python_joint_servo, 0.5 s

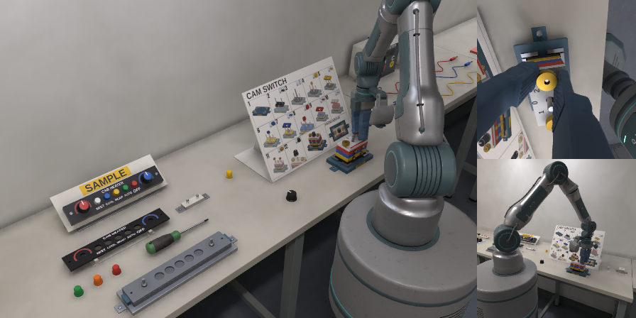R joints 31 34 112 -4 41 -103, 433 -253 92, -13 2 -99, -96 25 13, 23. Torso joints 169. Base. Camera -475 775 956, 69 -42 -59, -52 -86 0
arm.servo_j([0.537, 0.595, 1.954, -0.071, 0.713, -1.795])
arm.gripper.move(0.023)
torso.move(0.169)
base.move(0.000, 0.000, 0.000)

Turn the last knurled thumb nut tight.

arm.servo_j([0.584, 0.590, 1.968, 0.152, 0.681, -0.830])
arm.gripper.move(0.018)
